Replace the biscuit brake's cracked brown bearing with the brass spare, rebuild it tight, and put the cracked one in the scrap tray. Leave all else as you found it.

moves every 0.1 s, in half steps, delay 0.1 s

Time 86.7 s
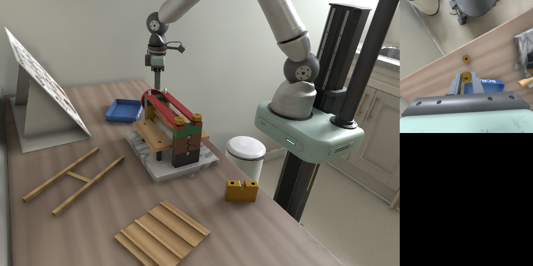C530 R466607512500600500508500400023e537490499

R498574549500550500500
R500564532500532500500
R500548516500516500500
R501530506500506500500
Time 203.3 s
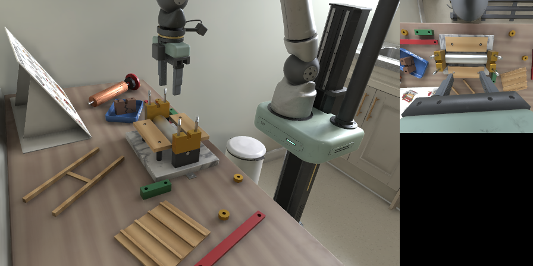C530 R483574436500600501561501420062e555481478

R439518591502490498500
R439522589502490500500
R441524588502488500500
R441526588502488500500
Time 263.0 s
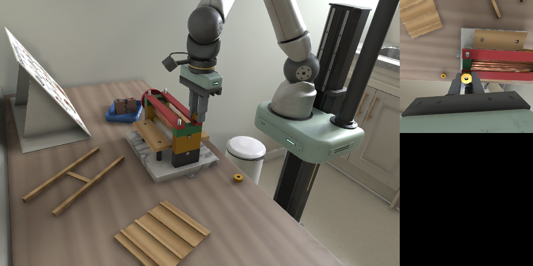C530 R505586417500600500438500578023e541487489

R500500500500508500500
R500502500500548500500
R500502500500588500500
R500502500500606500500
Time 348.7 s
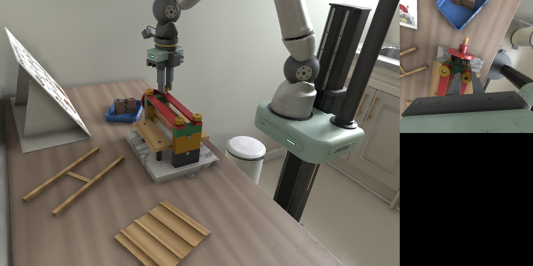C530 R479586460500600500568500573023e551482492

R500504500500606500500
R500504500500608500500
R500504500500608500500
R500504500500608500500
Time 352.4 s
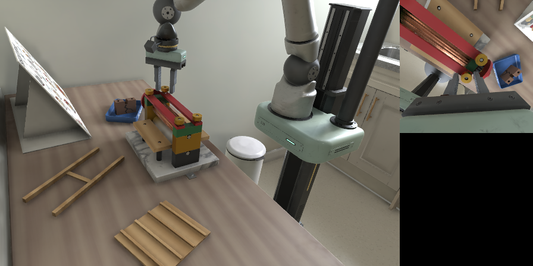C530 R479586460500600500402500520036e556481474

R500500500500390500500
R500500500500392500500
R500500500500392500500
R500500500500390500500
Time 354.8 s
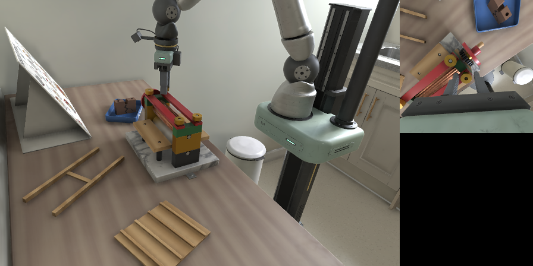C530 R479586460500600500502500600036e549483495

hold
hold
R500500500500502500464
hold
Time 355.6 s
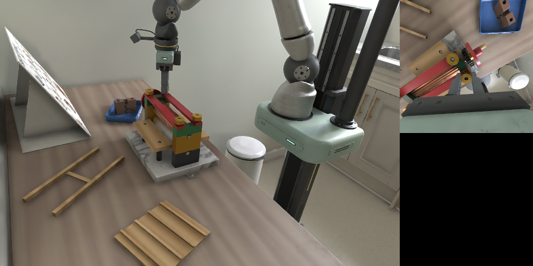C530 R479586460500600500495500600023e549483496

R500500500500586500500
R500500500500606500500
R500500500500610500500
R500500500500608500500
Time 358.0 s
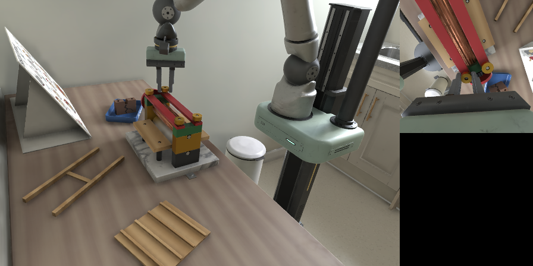C530 R479587460500600500400500497023e555481475

R500500500500604500500
R500500500500572500500
R500500500500538500500
R500500500500516500500
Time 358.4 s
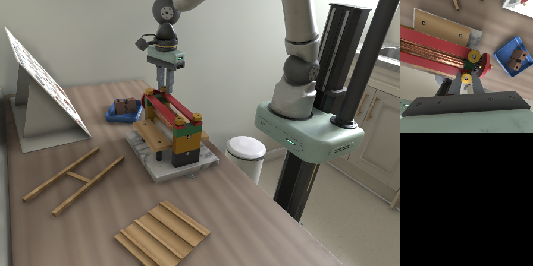C530 R479587460500600500422500563023e556482472

hold
hold
R500500500500500500513
hold
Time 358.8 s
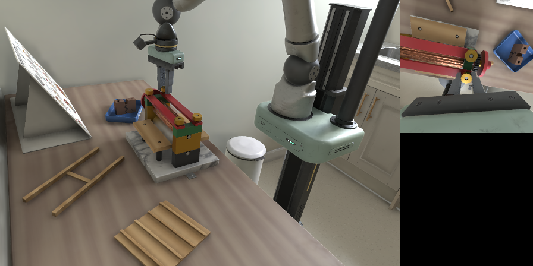C530 R479587460500600500427500568023e556482471

hold
hold
R500500500500492500500
R500500500500454500500
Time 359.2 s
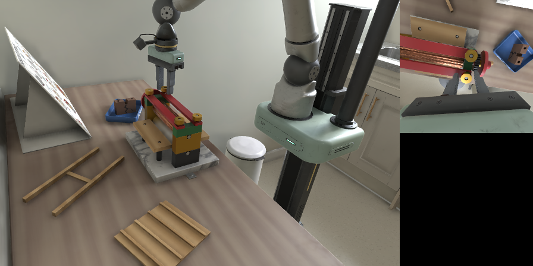C530 R479587460500600500426500568036e556482471

R500500502500412500500
R500500502500394500500
R500500500500392500500
R500500498500390500500
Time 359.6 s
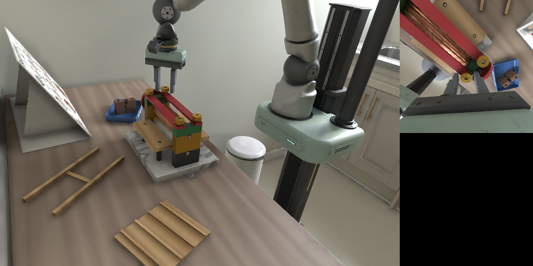C530 R479587460500600500400500510036e555482474

R500500500500390500500
R500500500500390500500
R500500500500392500500
R500500500500392500500
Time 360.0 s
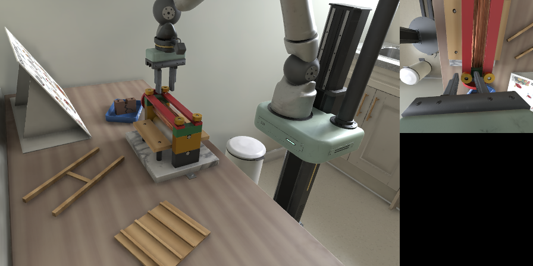C530 R479587460500600500426500432036e555481477

R500500500500390500500
R500500500500390500500
R500500500500392500500
R500500500500392500500
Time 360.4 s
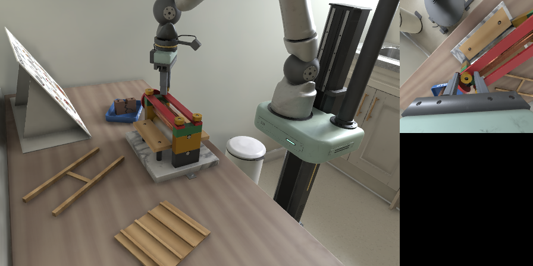C530 R479587460500600500501500400036e554481481

R500500500500390500500
R500500500500390500500
R500500500500390500500
R500500500500390500500
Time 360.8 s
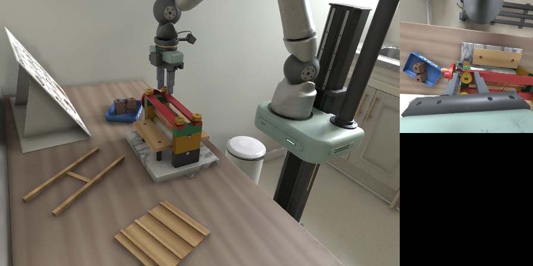C530 R479587460500600500575500434036e553481484

R500500500500392500500e493502521
R500500500502392500500
R500500500500392500500
R500500500500390500500
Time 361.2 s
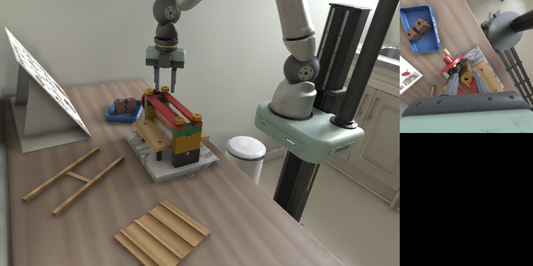C530 R479587460500600500599500510036e552481488

R500500502500390500500
R500500500500392500500
R500500500500392500500
R500500500500390500500
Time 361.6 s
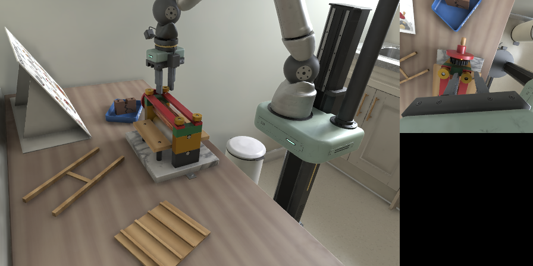C530 R479587460500600500559500581036e551482492

R500500500500396500500
R500500500500428500500
R500500500500462500500
hold
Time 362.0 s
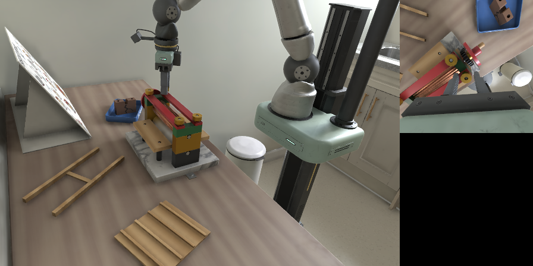C530 R479587460500600500499500600036e549483495

R500500500500496500500
hold
R500500500500500500464
hold
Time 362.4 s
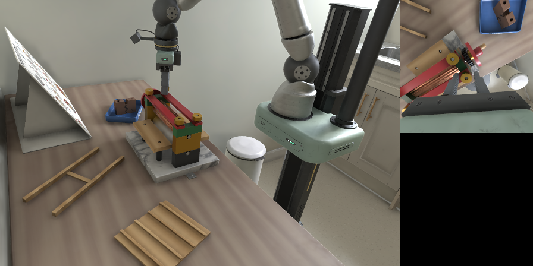C530 R479587460500600500494500600033e549483496

hold
hold
R500500500500526500500
R500500500500570500500
R500500500500600500500
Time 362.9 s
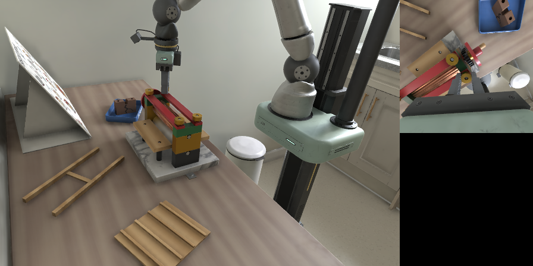C530 R479587460500600500502500600023e549483495

R500500500500608500500
R500500500500608500500
R500500500500608500500
R500500500500610500500
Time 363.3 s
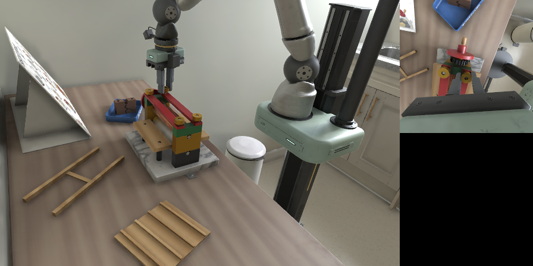C530 R479587460500600500573500569023e551482491

R500500500500610500500
R500500500500610500500
R500500500500610500500
R500500500500608500500
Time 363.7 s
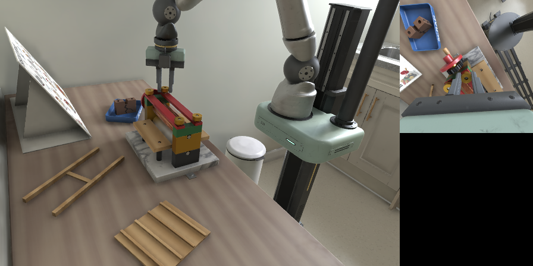C530 R479587460500600500600500492023e552481487

R500500500500610500500
R500500500500610500500
R500500500500608500500
R500500500500608500500
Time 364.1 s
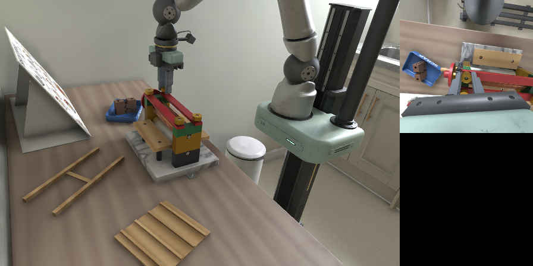C530 R479587460500600500561500421023e553481483

R500500500500610500500
R500500500500610500500
R500500500500608500500e503500492
R500500500500608500500
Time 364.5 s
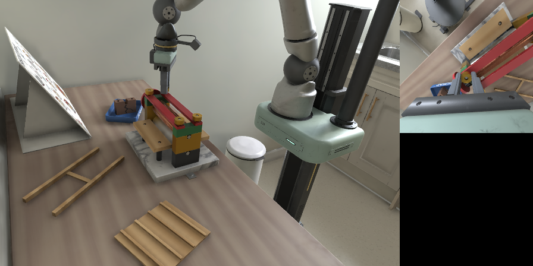C530 R479587460500600500482500402023e554481480

R500500500500610500500
R500500500500610500500
R500500500500608500500
R500500500500608500500
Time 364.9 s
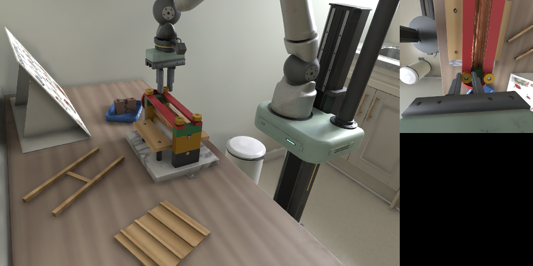C530 R479587460500600500415500447023e555481477

R500500500500610500500
R500500500500610500500
R500500500500610500500
R500500500500590500500
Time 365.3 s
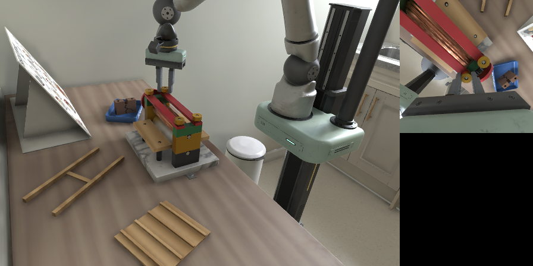C530 R479587460500600500404500527023e556482473

R500500500500554500500
R500500500500526500500
hold
hold
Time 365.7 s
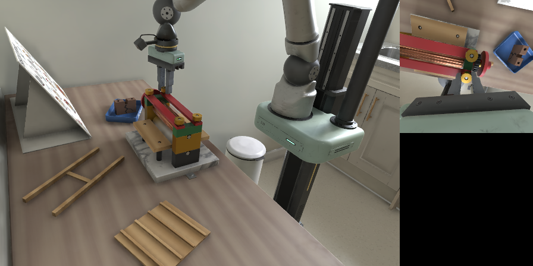C530 R479587460500600500427500568023e556482471

R500500500500500500513
hold
hold
hold
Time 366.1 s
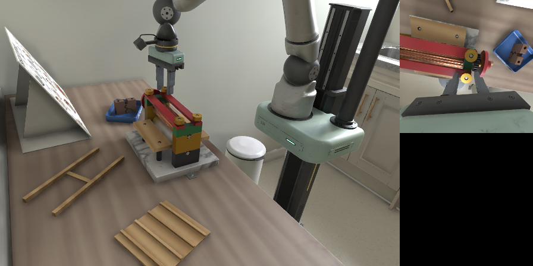C530 R479587460500600500427500569036e556482471

R500500500500492500500
R500500500500456500500
R500500500500418500500
R500500500500404500500
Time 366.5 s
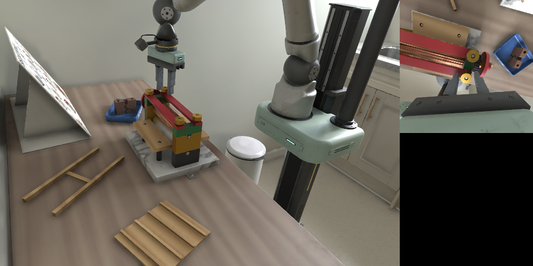C530 R479587460500600500418500557036e556482472

R500500500500400500500
R500500500500400500500
R500500500500400500500
R500500500500400500500
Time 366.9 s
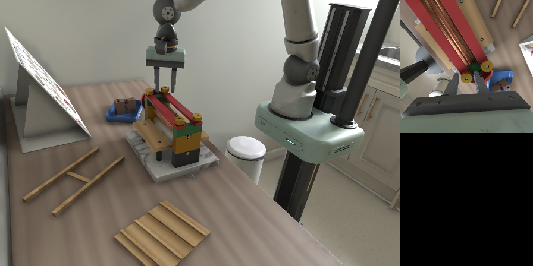C530 R479587460500600500401500485036e555481475

R500500500500398500500
R500500500500398500500
R500500500500400500500
R500500500500400500500
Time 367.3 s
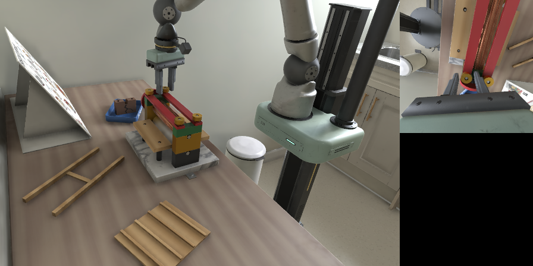C530 R479587460500600500439500420036e555481478

R500500500500400500500
R498500500500400500500
R500500500500398500500
R500500500500398500500e493502521
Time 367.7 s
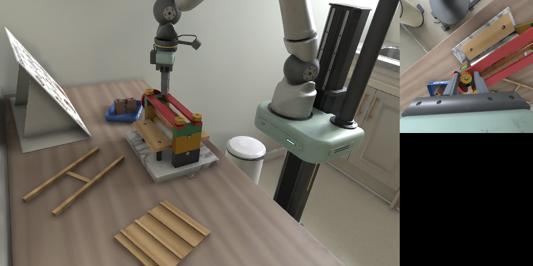C530 R479587460500600500511500401036e554481481

R500500500500400500500
R500500500500400500500
R500500500502398500500
R500500502502398500500
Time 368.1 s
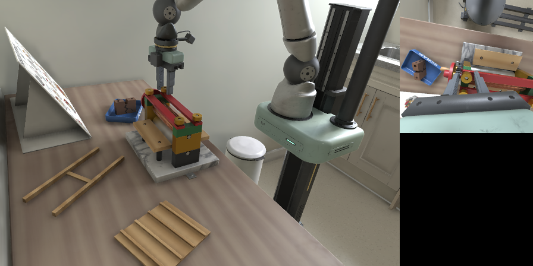C530 R479587460500600500578500437036e553481485

R500500500500406500500
R500500500500434500500
R500502500500464500500
R500502500500484500500
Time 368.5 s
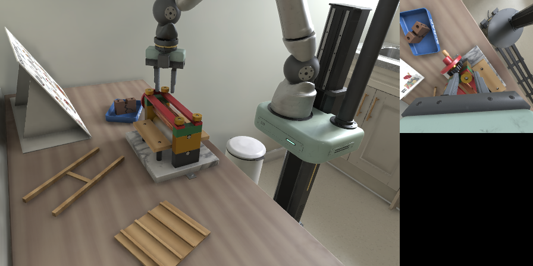C530 R479587460500600500600500498036e552482488

hold
hold
R500498500500500500464
hold
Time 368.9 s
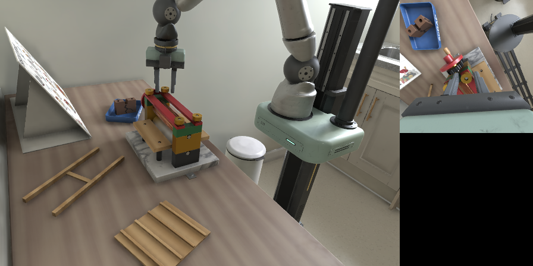C530 R479587460500600500600500505036e552482488

R500500500
hold
R500500500500508500500
R500500500500546500500
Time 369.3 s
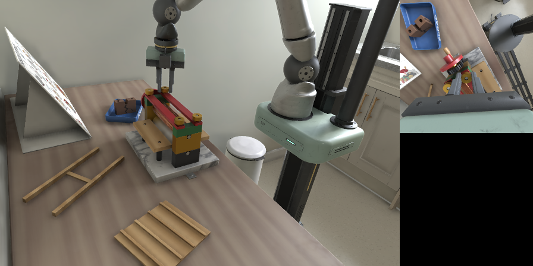C530 R479587460500600500600500506023e552482488

R500500500500588500500
R500500500500604500500
R500500500500606500500
R500500500500608500500
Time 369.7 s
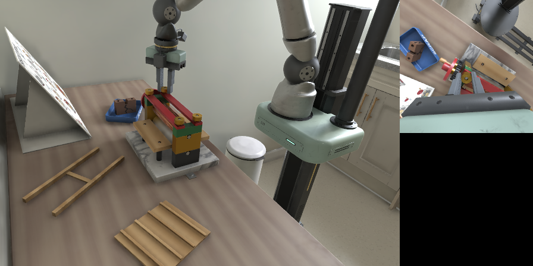C530 R479587460500600500588500453023e552481485

R500500500500608500500
R500500500500608500500
R500500500500606500500
R500500500500608500500
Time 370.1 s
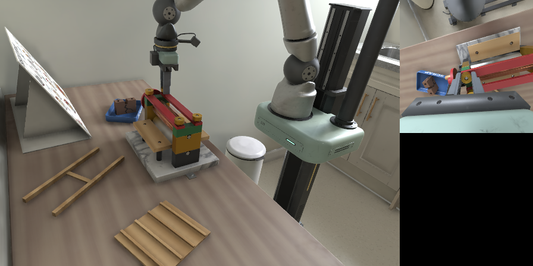C530 R479587460500600500525500403023e553481482

R500500500500608500500
R498500500500608500500
R498500500500608500500
R500500500500608502500
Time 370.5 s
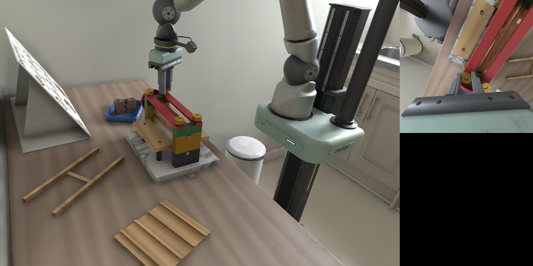C530 R479587460500600500447500415023e554481479

R500500500500602502500
R500500500500574500500
R498500502500542500500
R500500502500520500500
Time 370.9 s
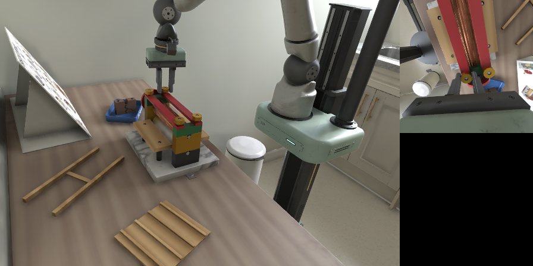C530 R479587460500600500405500469025e555481476

R500500500
hold
hold
R500500500500502500513
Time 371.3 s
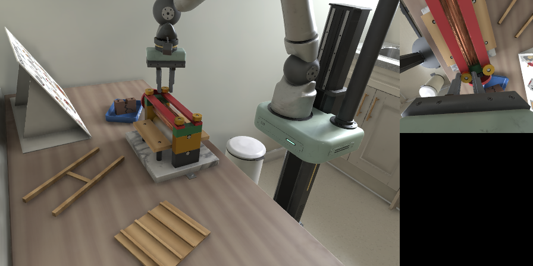C530 R479587460500600500403500477024e555481475

hold
R500500500500500500500
hold
R500494500
R500480500
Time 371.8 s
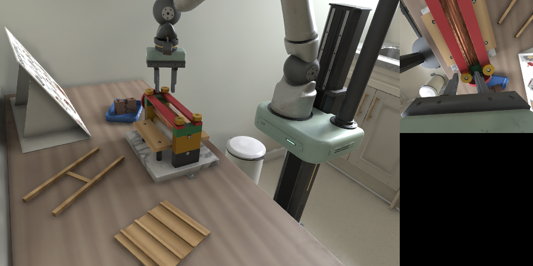C530 R479587460500600500403500477037e555481475

R504456499500496500500
R508430503500486500500
R521422505500466500500
R536434510500438500500
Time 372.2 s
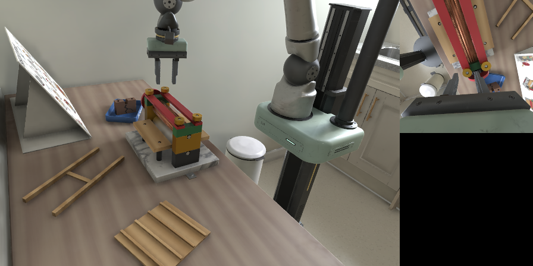C530 R480578460500600500404500472037e560479477

R546454512500420500540
R550472514500414500540
R550484514502414498540
R548490514502414498536
